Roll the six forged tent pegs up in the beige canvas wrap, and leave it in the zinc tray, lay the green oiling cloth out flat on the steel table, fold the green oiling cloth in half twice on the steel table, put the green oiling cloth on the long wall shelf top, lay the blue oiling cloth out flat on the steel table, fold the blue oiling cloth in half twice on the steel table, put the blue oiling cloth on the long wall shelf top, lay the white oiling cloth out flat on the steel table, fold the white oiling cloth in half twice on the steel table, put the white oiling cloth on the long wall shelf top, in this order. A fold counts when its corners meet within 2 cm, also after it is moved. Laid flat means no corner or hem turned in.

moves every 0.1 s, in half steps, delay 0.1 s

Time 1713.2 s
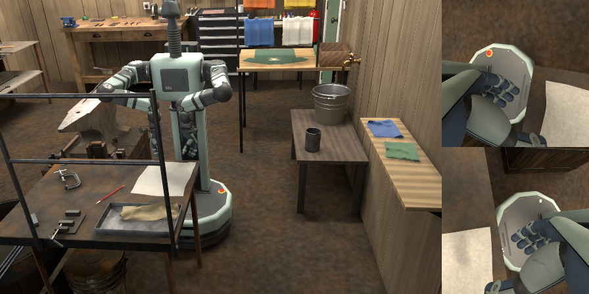C528 R408740682525581448465558574062t512502604i518577605m504577605r489577603e357653680 L447740679465582454452442434064t512499605i518423605m504423605r489422602e495652665

R502502496504500500500t500497500i500503500m500503500r500503500 L498502497505502497500t500503500i500497500m500497500r500497500
R504504495504500500500t500499500i500501500m500501500r500501500 L498504497505502497500t500502500i500498500
R502506496505500502500t500496500i500504500m500504500r500504499 L500506496505500497500t500504500i500496500m500495500r500496500
R502508495t500498500i500501500m500502500r500502499 L501506497505500497500t500502500i500498500m500498500r500498500
R501508497505500502500t500496500i500504500m500504500r500504500 L500508496505500497500t500504500i499496500m500496500r500496500
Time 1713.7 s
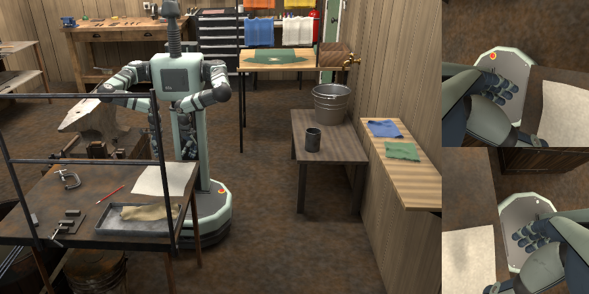C528 R408742681524584451465555576070t512498604i518581605m504581605r489581602e357653679 L446741677467585458450447432073t512503605i518418605m503418605r489418602e495653665

R501510497505500502500t501499500i500502500m500502500r500502500 L498510497508500498500t500502500i499498500m500498500r500498500
R501510497504500500500t501496500i500504500m500504500r500504500 L498512497508500498500t500504499i500496500m500495500r500495500
R502512495504500500500t500498500i500501500m500502500r500501500 L499512498505500497500t500502500i500498500m500498500r500498500
R500514496t500497500i500503500m500503500r500503500 L501514497503500498500t501504499i500496499m500496500r500495500
R501516497503500501500 L501516497503500498500m500497500
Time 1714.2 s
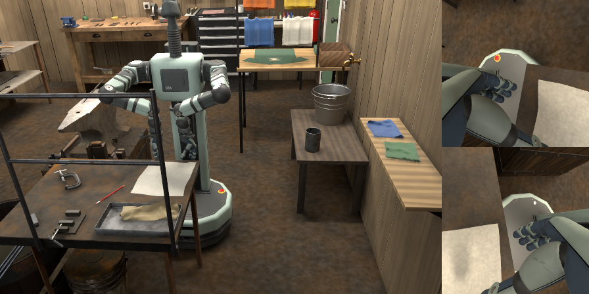C528 R409745679524586455465551579079t513494604i518585605m503585605r489585602e358655679 L446745676469588463448452429081t512508604i518413605m503414605r489413603e494654665

R501520497m500502500 L501520497
R501524497 L500524496
R499524498 L500524496t500501500
R499520498 L499520498
R499516498 L500516500
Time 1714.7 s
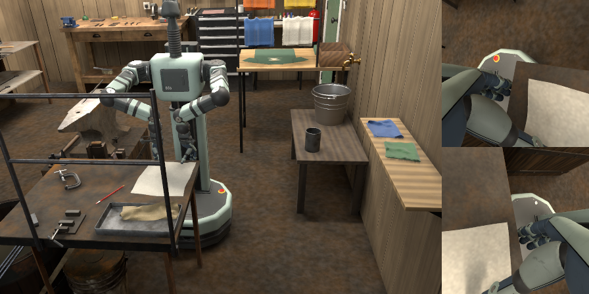C528 R408751678524586456465550579081t513493604i518587605m503586605r489586602e359658679 L446751675470588464448453429081t513510603i518411604m503411605r489410602e492657665

R500512500 L500514500
R500508500 L500510500
R501506502t500502500i500499500m500499500r501498500 L500506500t500498501i500502501m500501500r500502500
Rt500505501i500498500r501496500 L499502503498500501500t500495502i500504502r500505500
R502502503497500499500t500513502i499495501m500497500r500495500 L498500505497500502500t500489503i500507502m500502500r500507500
